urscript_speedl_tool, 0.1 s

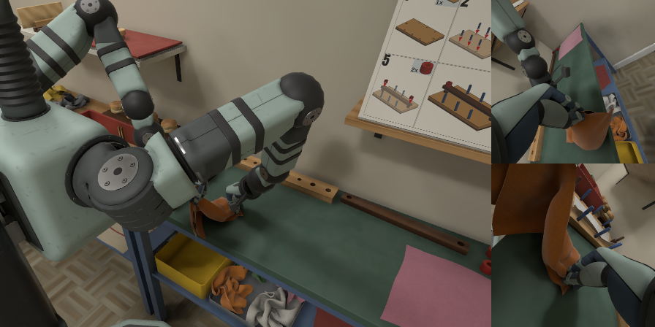R -20 676 712, 0 100 1, -59 -1 81, 0, tips 12 34 106, 18 44 106, 2 41 105, -11 38 102. L -119 567 633, -1 100 0, -100 -1 6, 0, tips 13 -33 105, 19 -41 105, 4 -40 106, -11 -39 102. Base. Camera 694, 1 58 81, 100 -2 0

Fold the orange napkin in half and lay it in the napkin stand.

speedl(in_tool([-0.006, 0.002, -0.029, 0.00, 0.00, 0.00]), a=5) # right
rq_move(253) # right
set_thumb([0.000, 0.000, 0.000]) # right
set_index([0.000, 0.000, 0.000]) # right
set_middle([0.000, 0.000, 0.000]) # right
set_ring([0.000, 0.000, 0.000]) # right
speedl(in_tool([0.000, 0.000, 0.000, -0.01, 0.00, 0.08]), a=5) # left
rq_move(255) # left
set_thumb([0.000, 0.000, 0.000]) # left
set_index([0.000, 0.000, 0.000]) # left
set_middle([0.000, 0.000, 0.000]) # left
set_ring([0.000, 0.000, 0.000]) # left
set_base([0.000, 0.000, 0.00])
